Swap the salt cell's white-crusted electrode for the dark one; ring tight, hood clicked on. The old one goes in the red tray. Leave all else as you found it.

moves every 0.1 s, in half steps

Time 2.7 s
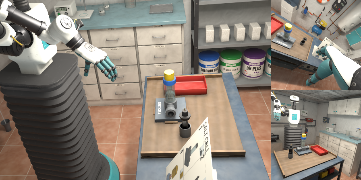C534 R454644497500600500596500473096t515488623i521606624m504606625r487607622l472604602e360557494

R500498503
R500490503
R500476503e496484499
R500458503e497466497
R501450504e497458491
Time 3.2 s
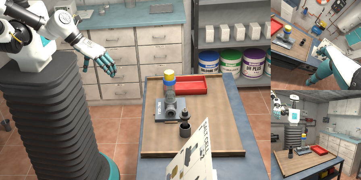C534 R454638497500600500596500473096t515488623i521606624m504606625r487607622l472604602e359553496

R501460504e502464484
R501476501e502480484
hold
R500502503
hold
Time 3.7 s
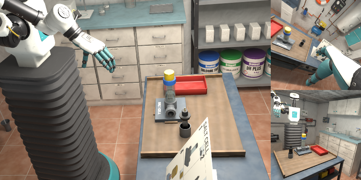C534 R454635497500600500596500473096t515488623i521606624m504606625r487607622l472604602e360547494

hold
hold
B500502501
B501510506
B502521512
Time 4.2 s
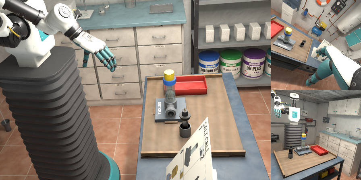C534 R456635499500600501597500474096t515488623i521606624m504606625r487607622l472604602e361547496

R506496511 B503533519
B504544525
B505554530
B505560534
B505564537
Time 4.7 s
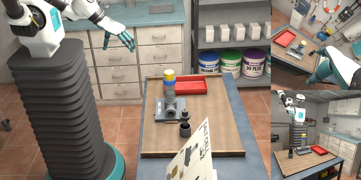C534 R474635536500600500599500485096t515488623i521606624m504606625r487607622l472604602e378546521

B505566538
B505565537
B505563536
B504557533
B504550529
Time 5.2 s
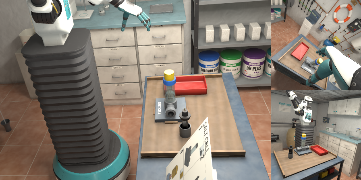C534 R490635582500600500600500498096t515488623i521606624m504606625r487607622l472604602e397547553

B503541524
B503529517
B502518510
hold
hold
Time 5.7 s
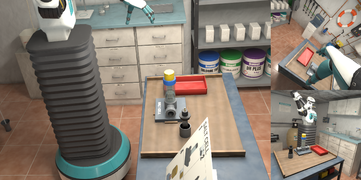C534 R494635598500600500600500502096t515488623i521606624m504606625r487607622l472604602e404547567

hold
hold
hold
hold
hold
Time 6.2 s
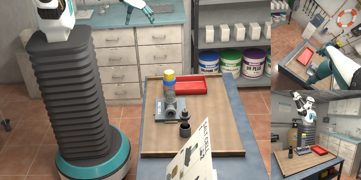C534 R494635598500600500600500502096t515488623i521606624m504606625r487607622l472604602e404546568

hold
hold
hold
hold
hold
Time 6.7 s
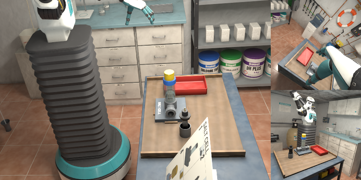C534 R494635597500600500600500502096t515488623i521606624m504606625r487607622l472604602e404547568

Ri501500500r500487501l500497502
Ri502500500m501500500r500460494l502476507
Rm502500500r502439468l506444494
Ri502500500m502500500r503449451l507439465
Rr502475452l504461454
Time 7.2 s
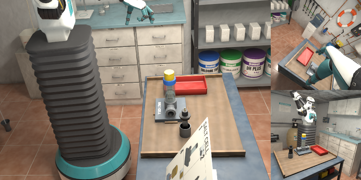C534 R494635597500600500600500502096t515488623i523605624m506606625r490541583l478541585e404547568

Rr501495474l502490464
Rl500501488
Rr500500498l501500497
Rr500500499l501500498
R501496501
R503494497501502499500
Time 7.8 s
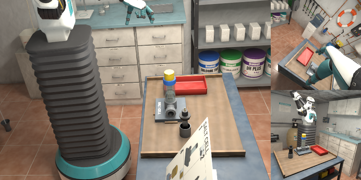C534 R494634597500600500600500502096t515488623i524605624m506606625r490540566l479538561e404547568

R507490493501504496500
R509488489503504494500l500501499
R511486486504504493500
R513484482506506492500
R516480476506508489500
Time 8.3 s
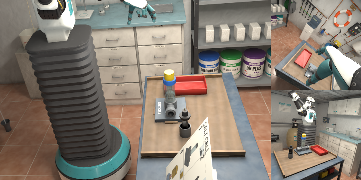C534 R497632593505600504600495498096t515488623i524605624m506606625r490540566l479539560e402552561

R519478473507510487500
R519480471507510487500
R517482466509512489500
R519482462510514487500
R520484458511516486500
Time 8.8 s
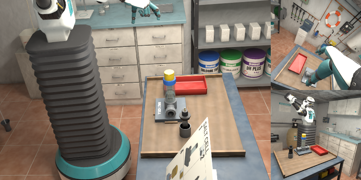C534 R502627584517598510598484487096t515488623i524605624m506606625r490540566l479539560e398565548

R520486455511516486500
R520488452511518486500
R519492451511520486500
R518498449514522486500
R518504449516522487500
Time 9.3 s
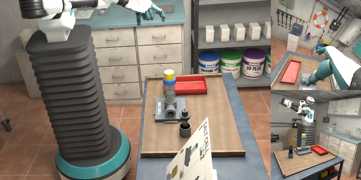C534 R508625571532593518591475468096t515488623i524605624m506606625r490540566l479539560e395587536

R518510449517522489500
R516514451516522490500
R515520455517524492500
R513526459518524493500
R513530465517524495500
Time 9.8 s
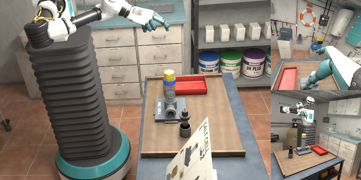C534 R512630557545586524580474445096t515488623i524605624m506606625r490540566l479539560e396614532

R512534469517522495500e513598513
R510536473517522497500e517606517
R512540480518522499500e520602520
R512538483516520499500
R510544490517518500500
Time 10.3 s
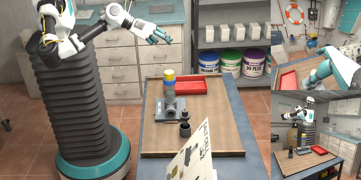C534 R515641550552581528566483427096t515488623i524605624m506606625r490540566l479539560e400638536

R510538496516516502500
R508536500513516502500
R508534503513514502500
R507532504513512502500
R504528504510510502500
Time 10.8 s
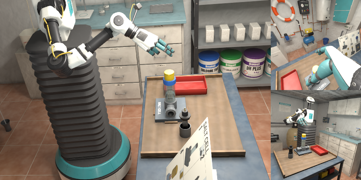C534 R517651549555577532556494418096t515488623i524605624m506606625r490540566l479539560e405654544

R503522506508508503500
R503516509507506501500
R503510509504504501500
R500506506
R500502503501502501500
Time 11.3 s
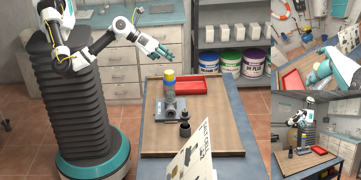C534 R518656550555576534552500415096t515488623i524605624m506606625r490540566l479539560e407660548

hold
R500496503
hold
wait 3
R500494506
hold
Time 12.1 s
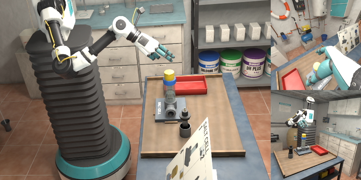C534 R518655550555576534552500414096t515488623i524605624m506606625r490540566l479539560e408660549

hold
hold
R499504501500506500500t500509501i500488501m500491500
R497512497500514500500t500512501i500485501m500488500
R497524494499522499500t500513501i500487500m500488500
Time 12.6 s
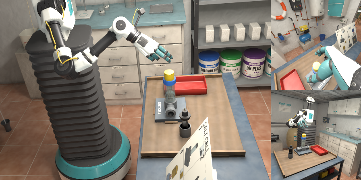C534 R518657550557576530546500411082t515497624i524592626m506597625r490540566l479539560e409663551

R497532491499528499500t500511500i500496500m500489500
R497538491500532500500t500506500i500496500m500495500
R496538490500534500500t500504500m500495500
R496538490499534501500t500507500i500495500r500500499
R497536491499532501500t500501500i500499500m500499500r500501500
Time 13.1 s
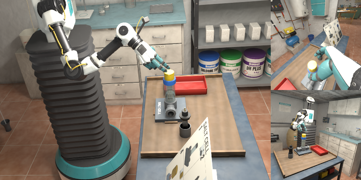C534 R517668546563576512518500402064t515508624i524586625m506588625r490540566l479539560e414675565

R504532496500524500500m500499500r500501500
R509526497500516500500r500500501
R514526500i500501500
R518526502
R520524503
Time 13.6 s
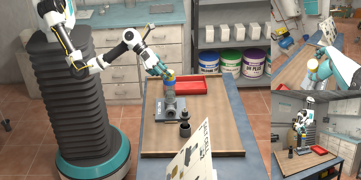C534 R521676545564577506508500400066t515506624i524587625m506587625r490540567l479539560e418680575

R516516504
R507506504
hold
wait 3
R499496501
R497496500
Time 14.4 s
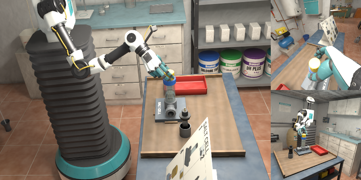C534 R522678545564577505508500400066t515506624i524587625m506587625r490540567l479539560e419681577

hold
hold
hold
R499498501t500505500i500495500m500495500
R497500500
Rt500505500i500495500m500495500
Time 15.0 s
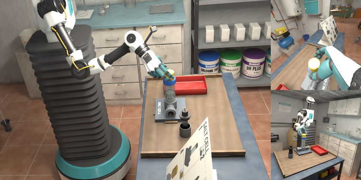C534 R522679544564577505508500400058t515510624i524583625m506583625r490540567l479539560e418681577

Rt500505500i500495500m500495500
Rt500504500i500495500m500495500
Rt500504500i500495500m500495500
Rt500504500i500495500m500495500
Rt500504500i500495500m500495500
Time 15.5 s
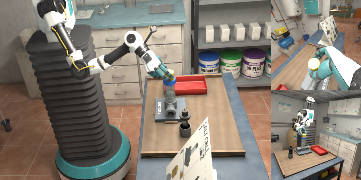C534 R522679544564577505508500400044t515516624i524576625m506576625r490540567l479539560e418681577

Rt500504500i500495500m500495500
Rt499500500i500495500m500495500
Rt500507499m500497499r500500499
Rt501522496i499490498m500491497r500500497l500500498
Rt503535489i498484495m500485494
Rt504538487i498482494m500483493r500500497l501500497
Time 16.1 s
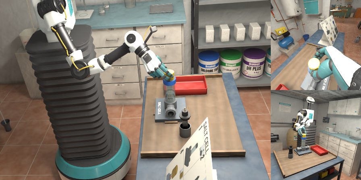C534 R522679544564577506508500400038t515519624i524572625m506573625r490540564l479539558e418681577

Rt504538487i497479494m500480493r500500497
Rr500500497l501501498
R499494501499502499500r500500497l500500498
R499492501r500500497l500500498
R499490504
R499486504t504538486m499481493r500501497l500501498
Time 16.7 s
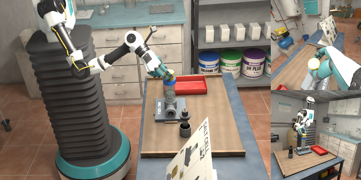C534 R522678544564576505508500400038t515519624i524572625m507572625r490540560l479540554e419681577

R497486503
R499490501
R499490501r500501498l500501498
R499486501
R499472501
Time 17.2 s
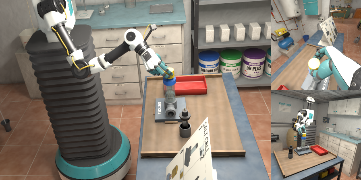C534 R522676544565576505508500400037t515520624i524572625m506572625r490541556l478541551e419680577

R497460500r499502499
R492454486
R486460466
R477478439
R468496419
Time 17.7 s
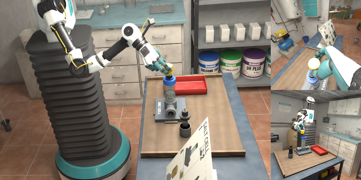C534 R520668537564576504507500400037t515520624i524572625m506572625r490543556l478542551e418674567

R464512409
R464526412
R468544419500502503500
R473556429
R475568435500504503500
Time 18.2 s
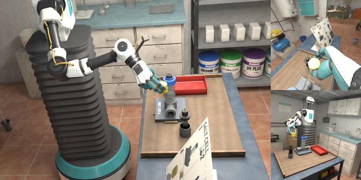C534 R511677514564577504507500400037t515520624i524572625m506572625r490543556l478542551e401661547

R478572438500504503500
R480574439499504504500
R478576440
R477576442500504503500
R478576446500504503500
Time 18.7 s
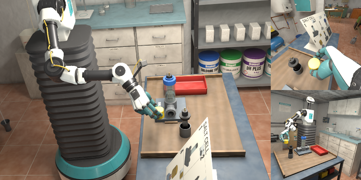C534 R505698497561579503504500400037t515520624i524572625m506572625r490543556l478542551e398663548

R484574460
R490570476499502501500
R496566490
R499558499
R500544503
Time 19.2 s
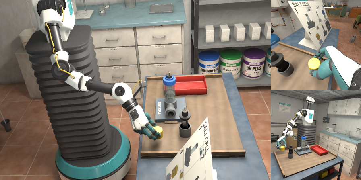C534 R503717490560580502503500400037t515520624i524572625m506572625r490543556l478542551e403670555

R499528504
R499510504
hold
hold
R499504501
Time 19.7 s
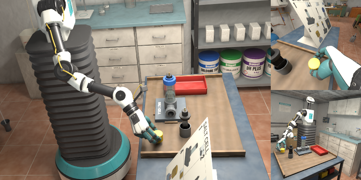C534 R503721490560580502503500400037t515520624i524572625m506572625r490543556l478542551e405672557

R499512501
R500514503
R500514503501500501500
R500510503
R499506501
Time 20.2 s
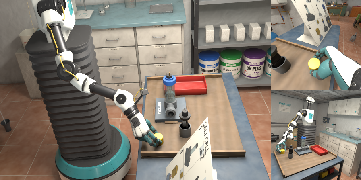C534 R503726490560580502503501400037t515520624i524572625m506572625r490543556l478542551e407673559

hold
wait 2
Rt502520496i499490498m500490498
Rt499500500i500499500m500499500
Rt500498500i500502500m500502500
Rt500496500i500504500m500504500
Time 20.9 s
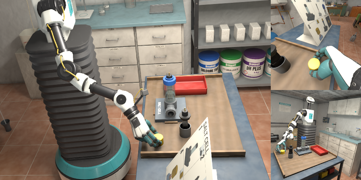C534 R503726490560580502503501400041t515517625i524573626m506573626r490543556l478542551e408673560

Rt500491500i500511500m500511500r500499502l500499501
Rt500484499i499518499m500518499r501497503l501497503
Rt500489500i500513500m500512500r500498506l501498505
Ri500506500r500499504
Rt501500500r500500503l500500502
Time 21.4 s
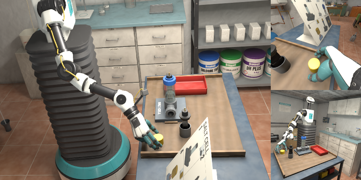C534 R503726490560580502503501400072t515503624i524590625m506590625r490541561l479539555e408673560

Rt500501500r500500502l500500502
Rr500500502
Rr500500502
R493486501r500500502l501500502
R487468501r500500502
R480450503r500500502
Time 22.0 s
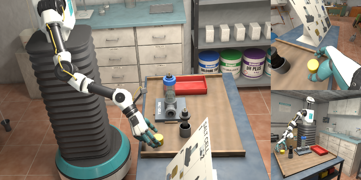C534 R502722490560580502502501400071t515504624i524590626m506590626r490541565l479539559e405672558

R479434507l500500501
R487422518500502506500
R505414534503508514500
R521410547504512521500
R530410554504512527500
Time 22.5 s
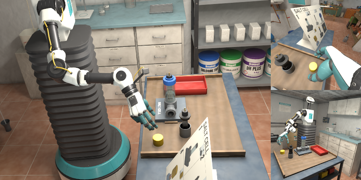C534 R501702497551586499496502400071t515504624i524590626m506590626r490540566l479539559e400665550

R535410556504512527500
R535408556504512524500
R533408557503512525500
R533410560504512527500
R536418568504514527500
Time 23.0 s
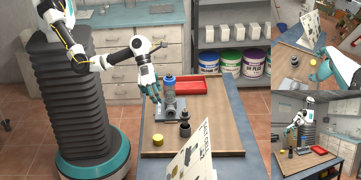C534 R509680511530595498484503401071t515504624i524590626m506590626r490540566l479539559e426666562

R539428577504514527500
R539446588504512527500
R540462598503512525500
R537478598503512523500
R534486592503510520500
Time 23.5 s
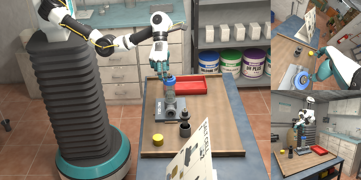C534 R519670534508600499472501404071t515504624i524590626m506590626r490540566l479539559e452655585

R526498575503508517500
R516516554501506513500
R508532531
R504540516
R499544504
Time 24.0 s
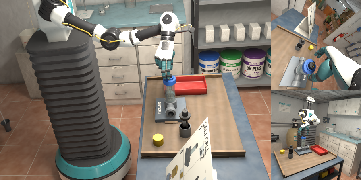C534 R523677544500600499468500405071t515504624i524590626m506589626r490540566l479539559e458652595

R497544503
R497540503
R499528504
R497516503
R497506503500500500500
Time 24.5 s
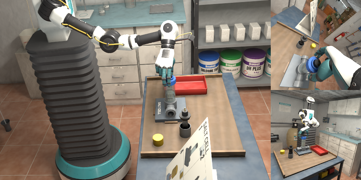C534 R523686544500600500468500405071t515504624i524590626m506589626r490540566l479539559e456655595

hold
hold
hold
Rt500505500i500496500m500495500
hold
Rt500505500i500496500m500495500
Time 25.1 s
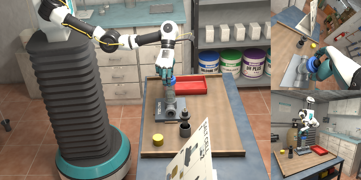C534 R523686544500600500468500405063t515508624i524586626m506585626r490540566l479539559e456655595

Rt500505500i500496500m500495500
Ri500496500m500495500
Rt500504500i500496500m500495500
Rt500499500i500495500m500495500
Ri500495500m500494500
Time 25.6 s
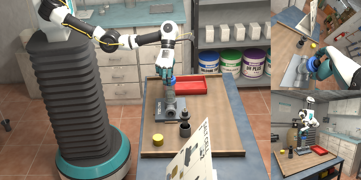C534 R523686544500600500468500405054t515511624i524580626m506579626r490540566l479539559e456655595

Ri500495500m500500499
Rt501515499i499495499m500494498r500500499l500500499
Rt502530495i499489498m500488496r500500497l500500497
Rt503541489i498483496m500482494l501500497
R497496503500498500500i498482497m500481495r500500497
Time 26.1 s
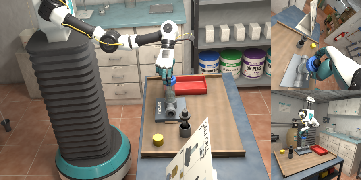C534 R523686544500600500468500405050t515514624i524579625m506578625r490540563l479539557e456655595

R497494500500492500500t503539489i498479496m500479494r500500497l501501497
R497494500500482500500
R497494500499470499500r500500497
R499494501499458499500r500500497l500500498
R499494501500448500500
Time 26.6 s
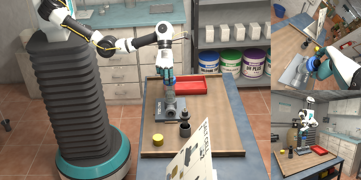C534 R523686544500600500494500400049t515514625i525578625m506578625r490540559l479540553e452661594

R499496501500430500500
R499496501500408500500r500501498l500501499
R499496501500394500500
R499496501500386500500
R497496503499386499500i497481496r499501499l500501499
